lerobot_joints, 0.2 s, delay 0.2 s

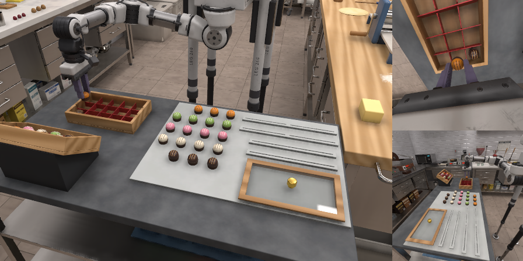R joints 83 101 -85 89 -79 96 -89, 673 -337 83, -2 0 -100, 99 10 -2, 28. Torso joints 615. Base. Camera 1403 371 603, -75 -30 -59, -37 93 0
{"j1.pos": 83.1, "j2.pos": 100.8, "j3.pos": -84.7, "j4.pos": 89.0, "j5.pos": -79.1, "j6.pos": 96.3, "j7.pos": -88.9, "grip.pos": 26, "t1.pos": 614.7, "forward.pos": 0.0, "left.pos": 0.0, "turn_left.pos": 0.0}

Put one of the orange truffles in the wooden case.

{"j1.pos": 83.0, "j2.pos": 100.6, "j3.pos": -85.0, "j4.pos": 88.9, "j5.pos": -79.5, "j6.pos": 95.9, "j7.pos": -88.4, "grip.pos": 22, "t1.pos": 614.7, "forward.pos": -0.2, "left.pos": -0.2, "turn_left.pos": 0.0}
